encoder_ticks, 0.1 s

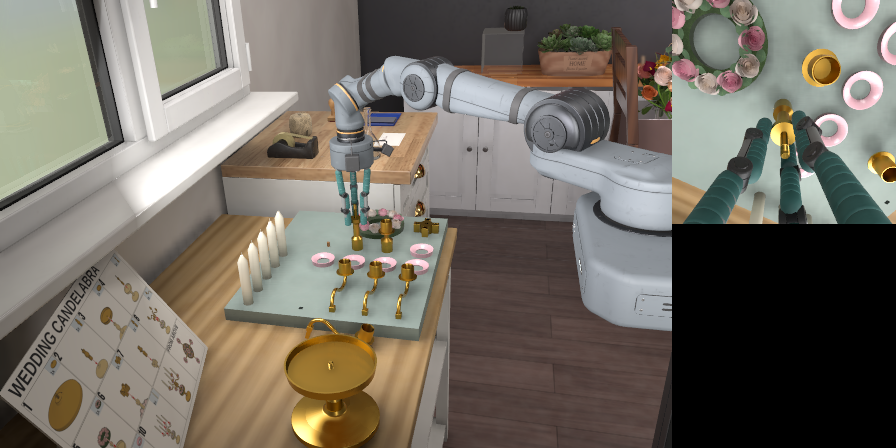R joints 40 -8 76 37 -23 80 -130, 618 -370 115, 0 1 -100, -97 25 0, 27. Torso joints 795. Camera 263 933 746, 27 -86 -43, -96 -27 -7
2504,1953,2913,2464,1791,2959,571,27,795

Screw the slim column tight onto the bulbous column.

2504,1952,2909,2467,1790,2960,571,15,795
